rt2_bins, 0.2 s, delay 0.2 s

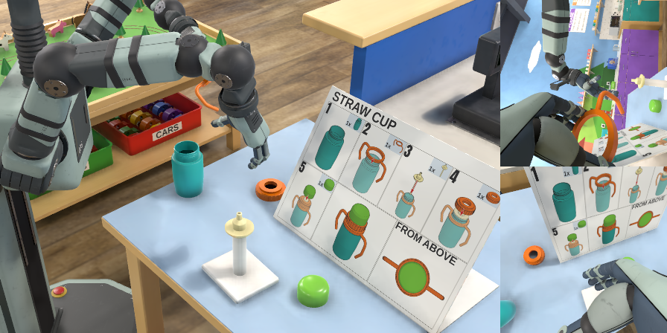R 487 -279 243, -44 51 -74, 77 -22 -60, 81, tips 12 -8 104, 18 88 105, 3 88 105, -10 88 102. L 434 -54 262, 63 -44 -64, 2 83 -56, 64, tips 12 1 105, 17 -77 108, 3 -76 105, -10 -74 102. Base. Camera 504 -1314 902, 1 82 -57, 100 -1 0

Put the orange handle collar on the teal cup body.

0 128 127 127 128 128 128 0 128 128 128 128 128 128 128 128 128 128 128 128 121 120 124 130 148 148 99 128 128 128 128 128 128 128 128 128 128 128 128 128 128 128
